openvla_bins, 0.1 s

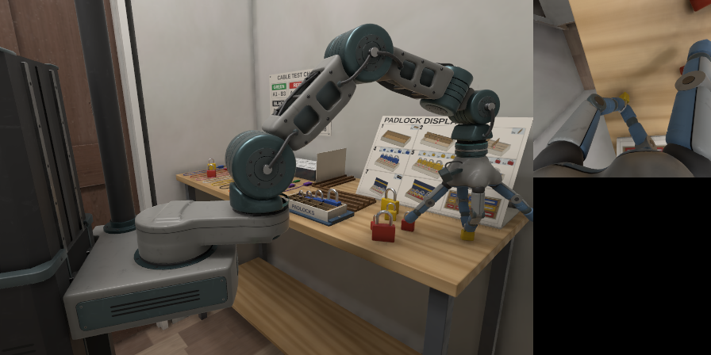R 463 105 692, 12 97 22, 25 -24 94, 0, tips 0 -8 157, 124 0 139, 0 8 157, -123 0 139. Base. Camera 1146, -4 -97 -24

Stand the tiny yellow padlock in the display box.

128 128 128 128 128 128 0 128 128 128 126 128 129 128 127 127 129 128 128 128 128 128
